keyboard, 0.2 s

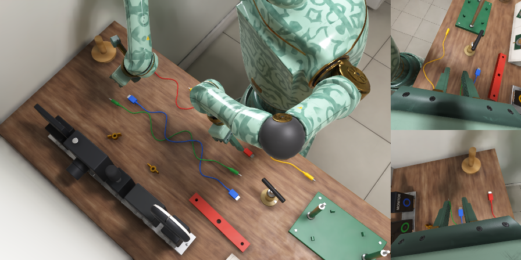R -284 1113 666, -48 82 32, 57 2 82, 29. L 95 1118 427, 48 82 -31, -55 0 -84, 29. Base. Camera 1268, -4 92 39, 100 4 0

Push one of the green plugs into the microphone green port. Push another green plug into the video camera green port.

R> a7 f7 s7 L> a7 f6 s7
